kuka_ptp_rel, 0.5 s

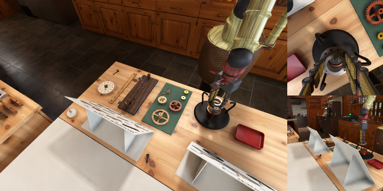R joints -17 13 36 99 1 34 -147, 510 148 160, -2 1 -100, -30 -95 0, 49. Torso joints 298. Base. Camera 1071 211 810, -41 -47 -78, -68 73 -8

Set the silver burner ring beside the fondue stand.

PTP_REL {A1 5.60, A2 8.64, A3 -4.99, A4 -12.08, A5 -1.23, A6 7.45, A7 -0.96}
GRIP(40.0)
